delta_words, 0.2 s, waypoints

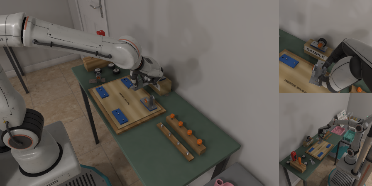R -14 515 725, -21 94 27, 79 0 61, 10, tips 21 45 176, 22 88 178, 9 64 89, -14 60 80, -31 60 72. Base. Camera 665, -2 62 78, 100 3 0

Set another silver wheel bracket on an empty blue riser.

R left 29 up 2 away 16 tipaway 1 ccw 13 tipleft 1 close 10t503528490i505471489m500499500r500500500l501500500
